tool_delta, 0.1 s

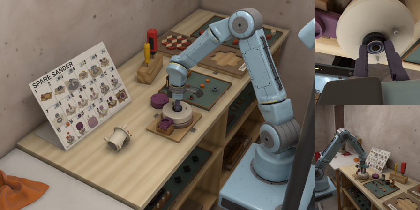R 74 1043 1395, 0 100 1, 5 -1 100, 26. Base. Camera 1948, -1 60 80, 100 1 0

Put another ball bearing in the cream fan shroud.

R500500500500500500519
